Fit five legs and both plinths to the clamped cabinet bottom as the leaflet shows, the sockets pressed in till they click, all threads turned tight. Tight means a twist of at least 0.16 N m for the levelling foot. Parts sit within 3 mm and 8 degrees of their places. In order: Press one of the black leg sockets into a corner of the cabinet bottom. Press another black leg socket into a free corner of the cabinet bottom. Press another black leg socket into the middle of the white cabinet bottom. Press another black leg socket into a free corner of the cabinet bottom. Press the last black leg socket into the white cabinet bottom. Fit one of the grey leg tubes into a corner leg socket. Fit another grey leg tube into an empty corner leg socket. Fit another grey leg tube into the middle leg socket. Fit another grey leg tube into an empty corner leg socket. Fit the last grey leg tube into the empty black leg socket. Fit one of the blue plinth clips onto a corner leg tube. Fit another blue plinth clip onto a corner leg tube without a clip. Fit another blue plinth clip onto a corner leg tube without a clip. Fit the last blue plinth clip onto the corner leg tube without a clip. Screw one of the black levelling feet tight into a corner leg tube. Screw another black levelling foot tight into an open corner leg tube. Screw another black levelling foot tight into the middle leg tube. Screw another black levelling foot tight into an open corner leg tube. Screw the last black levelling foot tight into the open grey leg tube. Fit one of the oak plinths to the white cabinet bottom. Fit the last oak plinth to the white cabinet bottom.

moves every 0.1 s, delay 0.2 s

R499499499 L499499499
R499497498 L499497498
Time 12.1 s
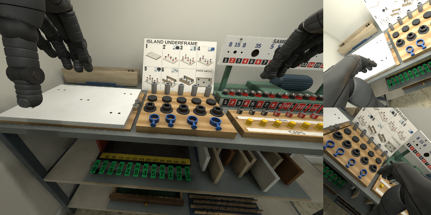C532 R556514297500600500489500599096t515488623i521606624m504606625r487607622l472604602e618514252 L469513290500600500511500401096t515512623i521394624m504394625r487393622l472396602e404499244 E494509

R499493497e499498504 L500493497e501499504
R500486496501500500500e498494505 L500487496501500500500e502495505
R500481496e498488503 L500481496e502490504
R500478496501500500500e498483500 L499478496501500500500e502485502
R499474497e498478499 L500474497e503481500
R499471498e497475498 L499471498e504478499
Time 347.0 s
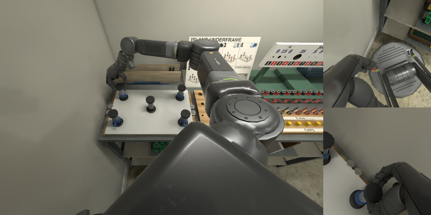C555 R444616370501600500402501479038t514520624i524573625m506572625r490540563l479540557e540562357 L457656224569571484556434450096t515512623i521394624m504394625r487393622l472396602e480618155 E454554

R499500500499543500500t503513498i498492499m499494499l500500498
R499500500500546500500t503515497i498491498m499493498r500501497l500500498
R498500501500548500500t503517497i498490498m500492498r500501497l500501498
R498500500500553500500t503518497i499489498l500501498
R498500501500557500500t503519496r500501498l500501498
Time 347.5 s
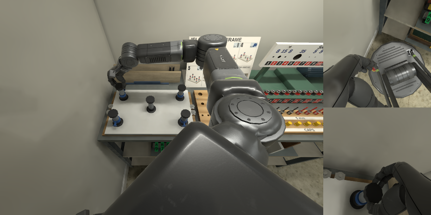C555 R444616369500600500412500548038t514519624i524573625m506572625r490540559l479540554e544559357 L457656224568571484556434450096t515512623i521394624m504394625r487393622l472396602e480618155 E454554

R499500501500560499500r500501499
R499500501500560499500
R499500500500543499500e462504495
R499500499500521499500r500502499
R500500500500506499500t504517497i498490498m500493498
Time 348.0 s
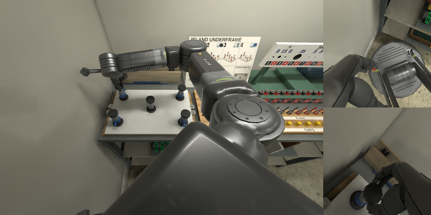C555 R444616370499600500486500599037t514519624i524572625m506571625r490541557l478541551e527564356 L457656224568571484556434450096t515512623i521394624m504394625r487393622l472396602e480618155 E454554

Rt503513498i499492499m500495499
hold
R500500500t501508499i499495499m500497499
Rt500501500i500499500m500499500
R499500500500499500500t500499500i500501500m500501500
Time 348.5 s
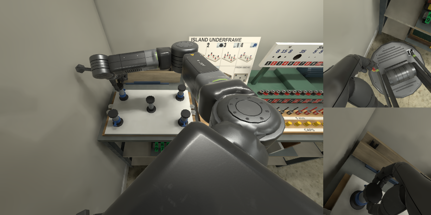C555 R444616370499600500505500600038t515519624i524573626m506571626r490543556l478541551e521564355 L457656224569571484556434450096t515512623i521394624m504394625r487393622l472396602e480618155 E454554

R499500500500498500500t500499500i500501500m500502500
R499500500500494500500t500499500i500502500m500502500
R500500500500487499500t500498500i500503500m500503500
R500500500500475499500t500493500i500507500m500508500r500498502l500499501
R499500500500457500500t500495500r500499504l500499503
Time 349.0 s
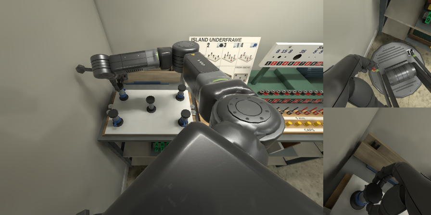C555 R444616370499600500500500600042t515517625i524575626m506574626r490543556l478541551e522564355 L457656224569571484556434450096t515512623i521394624m504394625r487393622l472396602e481618155 E454554

R499499500499445500500r500498507
R500499500500441500500l501499506e545490502
R499498500500444501500l501499504e535485501
R499499500500449501500t500501500r500500502l500500503
R498498500499455501500r500500502l500500502
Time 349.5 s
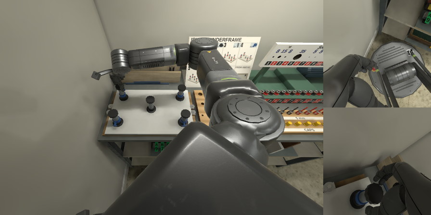C555 R444617369501600500430500571055t515512625i524581626m506581626r490541563l478540556e538562357 L457656224569571484556434450096t515512623i521394624m504394625r487393622l472396602e480618155 E454554

R498499500499458501500
R498498501500459501500r500500502
R499499500500459501500
R499499499500459500500l501500501
R499500499500455500500e476520498
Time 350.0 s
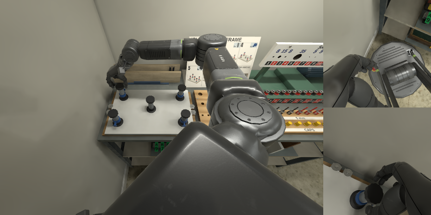C555 R444616369500600500400500505054t515512625i524581626m506581626r490541565l478540559e544559357 L457656224569571484556434450096t515512623i521394624m504394625r487393622l472396602e480618155 E454554

R498499499500448500500e461525496
R499501499500451500500
R499500499500469501500
R499499499500487500500
hold
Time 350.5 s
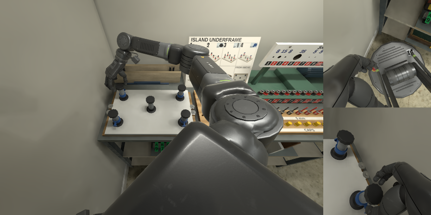C555 R444617369500600499424500435054t515512625i524581626m506581626r490541566l479539560e531567356 L457656224569571484556434450096t515512623i521394624m504394625r487393622l472396602e481618155 E454554

hold
R500500500501501500500t500502500i500498500m500498500
Rt500505500i500495500m500495500
R499500500m500495500
R499499500500501500500t500505500i500494500m500494500
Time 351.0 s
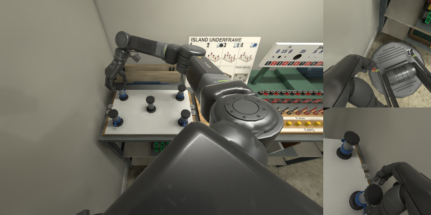C555 R444616369500600500427499432052t515513625i524581626m506581626r490541566l479539560e528567355 L457656224569571484556434450096t515512623i521394624m504394625r487393622l472396602e481618155 E454554

R499499500500502500500t500504500i500493500m500494500
R499499500500505500500t500504500i500493500m500494500
R499500500500514500500t500499500i500493500m500499500
R499500500500525500500t501505499i499497499m500498499
R500500500500536499500t502513498i499495499m500495498r500500498l500500498
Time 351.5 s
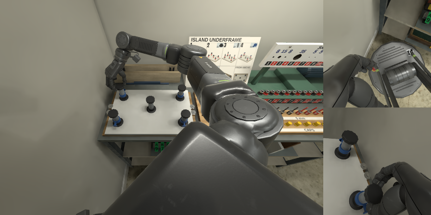C555 R444616369500600500424499435040t515517625i524572626m506573626r490541566l479539560e529567356 L457656224569571484556434450096t515512623i521394624m504394625r487393622l472396602e481618155 E454554

R500500500500543499500t502519496i498494498m500493497r500500497
R499500500500546500500t502514498i499494499m500495499l500500497
R499500500500546501500r500500497
R499499500500544501500t502514497i499492498m500493498r499500497l501500498
R499500500500545500500t502516497m500492498l501500498
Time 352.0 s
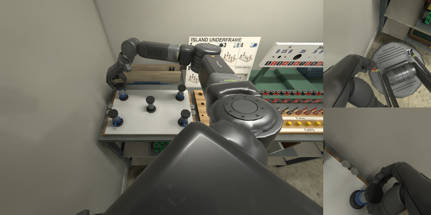C555 R444617369500600500400500494038t514519624i524572626m506573625r491541563l479540557e541566356 L457656224569571484556434450096t515512623i521394624m504394625r487393622l472396602e480618155 E454554

R498500500500547500500i499491498r500500497l500500498
R498500500500549500500t502518496m500491497l500500498
R499500501500554500500r500501497l500500498
R499500501499559500500i498491498r500501497l500501498
R499500501500563499500l500501498
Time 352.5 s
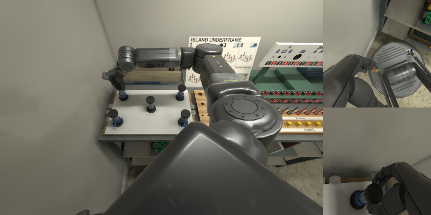C555 R444617369500600500424500565038t514519624i524572625m507572625r490540559l479540554e543566356 L457656224568571484556434450096t515512623i521394624m504394625r487393622l472396602e480618155 E454554

R499500500500563499500e445510494
R499499499500546499500r499501499l500501499
R499499500500523499500
R500499500
hold
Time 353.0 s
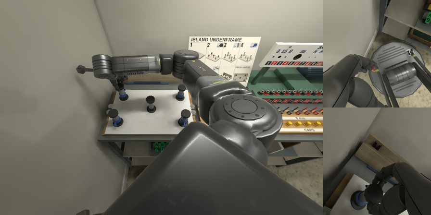C555 R444616370499600500503500600038t514519624i524572625m507572625r490542556l478541552e524571354 L457656224569571484556434450096t515512623i521394624m504394625r487393622l472396602e481618155 E454554

hold
Rt502515497i499492498m499493498r500501499
Rt501506499i500497499m500497499
R499500500500498500500t500499500i500501500m500501500r500499500
R499500500500496500500t500499500r500499500
R500500500500489500500t500499500i500502500m500502500
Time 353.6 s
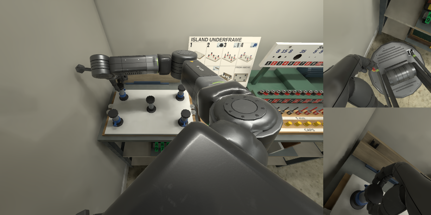C555 R444616370500600500505500600039t514518624i524572625m506573625r490543556l478541551e522571354 L457656224569571484556434450096t515512623i521394624m504394625r487393622l472396602e481618155 E454554

R500499500500480500500t500498500i500502500m500502500
R500500500500464500500t500496500i500505500m500505500r500500501
R499500500500449500500t500494500i500507500m500506500r500499504l500500503
R500500500500441500500t501497500r500499503l500499504e546487504
R500499500500441500500m500503500r500499506l500499503
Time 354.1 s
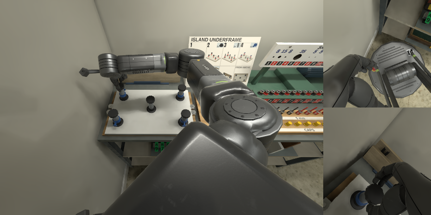C555 R444617370500600500469500595047t514515624i524576625m506577625r490542557l478541551e529570355 L457656224569571484556434450096t515512623i521394624m504394625r487393622l472396602e481618155 E454554

R499499500500445500500l501498505e527483502
R498499500499451501500r500499504
R498498500499455501500r500500502
R498498500499456501500r500500502l500500502
R499499500500458501500r500500502
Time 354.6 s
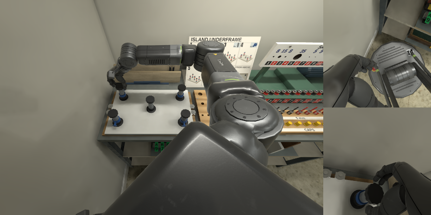C555 R444617369501600500406501534053t515512624i524581625m506581625r490540564l478539558e544564356 L457656224569571484556434450096t515512623i521394624m504394625r487393622l472396602e480618155 E454554

R499500500500456501500r500500502
R499500499500453500500l501500500
R498499499500450500500
R498500499500445500500
R499500499500443500500e441497495
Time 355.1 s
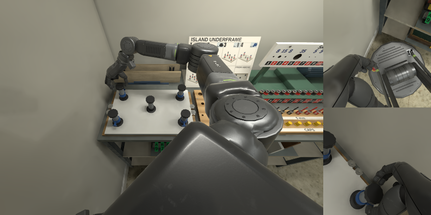C555 R444616369500600500408500462053t515512624i524581625m506581625r490540566l479539560e539566356 L457656224568571484556434450096t515512623i521394624m504394625r487393622l472396602e480618155 E454554

R499499499500457501500
R499498499500478500500
hold
hold
hold
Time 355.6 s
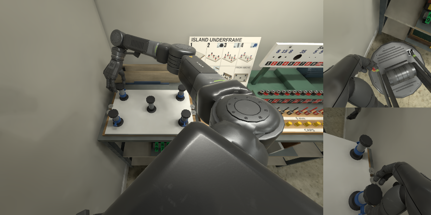C555 R444617369500600499450499413053t515512624i524581625m506581625r490540566l479539559e519566354 L457656224569571484556434450096t515512623i521394624m504394625r487393622l472396602e481618155 E454554

Rt500505500i499495500m500496500
R499499500501501500500m500495500
Rt500505500i500495500m500495500
R500500500500501500500t500504500i500495500m500495500
R500500500500502500500t500504500i500495500m500495500
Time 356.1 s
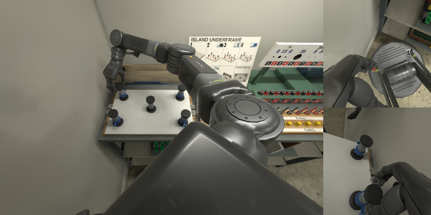C555 R444616369500600500450500413046t515516624i523577625m506577625r490540566l479539559e518566354 L457656224569571484556434450096t515512623i521394624m504394625r487393622l472396602e481618155 E454554

R500500500500505500500t500504500i500495500m500495500
R499499500500514500500t500499500i500501500m500498500
R500500500500525500500t500507499i500497499m500498499r500500499
R500500500500540500500t501514498i499494499m500495499r500500497l500500497
R500500500500551500500t502520496i499491498m500493497e550497504
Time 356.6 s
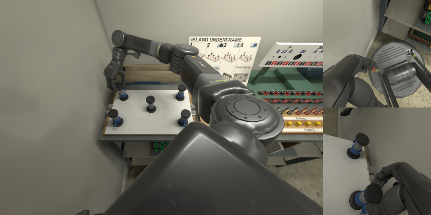C555 R444617369500600500439500420041t515517624i524573626m506573625r490540566l479539559e521566355 L457656224569571484556434450096t515512623i521394624m504394625r487393622l472396602e481618155 E454554

R500499500500553500500r500500497l501500497
R499499500500549501500t503519496i499490498m500491497r500500497l501501498
R498499500500546501500l501501498
R498499500500544500500r500500497l500500498
R499499499500544500500m499491498r500500497l500500498
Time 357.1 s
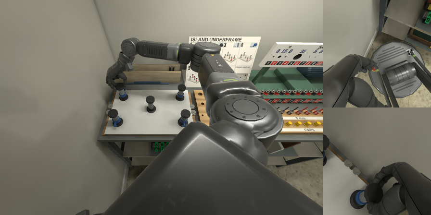C555 R444617369500600500401500487038t514520624i524573625m507573625r490540562l479540556e541565356 L457656224569571484556434450096t515512623i521394624m504394625r487393622l472396602e480618155 E454554

R499500499500545500500
R499500500500548500500r500501497l500501498
R498500501500551500500
R499500501500555500500
R499499501500558500500t503518496r500501499l500501499
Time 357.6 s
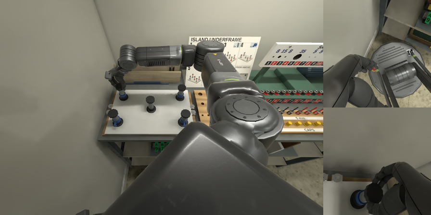C555 R444617369500600500419500559038t514520624i524573625m506572625r490540558l479540553e544564356 L457656224568571484556434450096t515512623i521394624m504394625r487393622l472396602e480618155 E454554

R499499500500561499500
R499499500500557499500e448510493
R499500499500537499500r499502499
hold
R500500500500503499500
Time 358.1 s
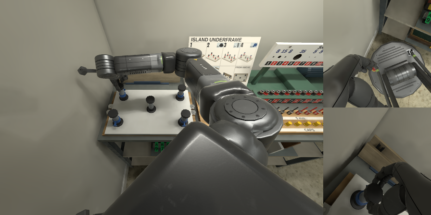C555 R444617370499600500499500600038t515519624i524573625m506572625r490541557l478542551e526570355 L457656224569571484556434450096t515512623i521394624m504394625r487393622l472396602e481618155 E454554

hold
hold
Rt502512498i499493499m500494499
Rt500503500i500498500m500499500
R499499500500499500500t500499500i500501500m500501500
R500500500500496500500t500499500i500501500m500501500
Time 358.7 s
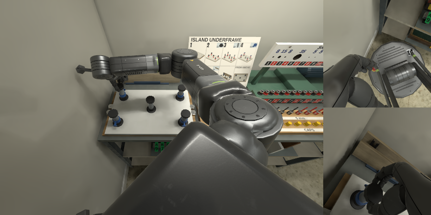C555 R444617370500600501505499600038t515519624i524573625m506572625r490543556l478542551e522570354 L457656224569571484556434450096t515512623i521394624m504394625r487393622l472396602e481618155 E454554

R500500500500489500500t500498500i500502500m500502500
R500500500500480500500t500498500i500503500m500503500
R499499501499463500500t500494500i500507500m500507500r500499502l500499502
R499500500499448500500t500495500r501497503l500498504e543489505
R500499500500440500500t500497500r500498506l500499503
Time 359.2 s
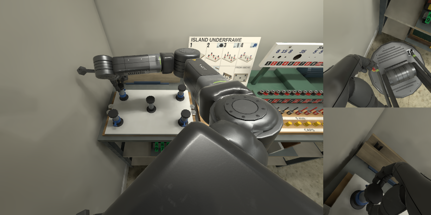C555 R444617370500600501491499600044t515517624i524575625m506575625r490543556l478542551e525570355 L457656224569571484556434450096t515512623i521394624m504394625r487393622l472396602e481618155 E454554

R500499499500439500500r500499504l501498503e539484502
R499499500500444501500i499500500l501498503
R498498501500452501500r500500502l501499503
R498499500500457501500r500500502
R498499500499458501500r500500502l501500502
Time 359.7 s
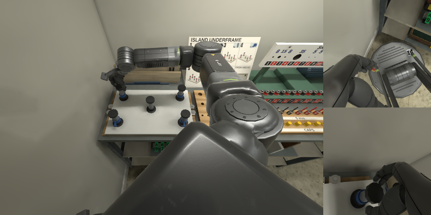C555 R444617369501600500415501553054t514512624i524581625m506581625r490540562l478539556e543564356 L457657224568571484556434450096t515512623i521394624m504394625r487393622l472396602e480618155 E454554

R499499500499458501500r500500502l500500502
R499499500500457501500r500500502
R498499499501453500500r500500502
R498500499500449500500e461515498
R498500499500445500500
